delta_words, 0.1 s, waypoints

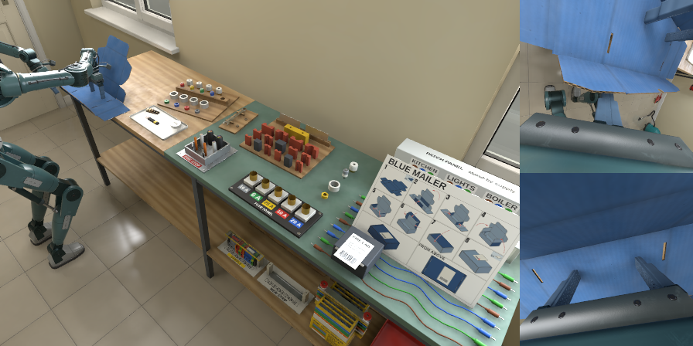R -860 974 1708, -5 100 -6, 74 0 -67, 99. L -1065 955 1682, 50 82 -28, 61 -56 -56, 0. Base. Camera 1810, 1 67 74, 100 -1 0

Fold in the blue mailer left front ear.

R down 14 near 3 tipnear 1 open 1 L left 26 down 3 away 23 tipnear 6 cw 2 tipright 2 B500499500
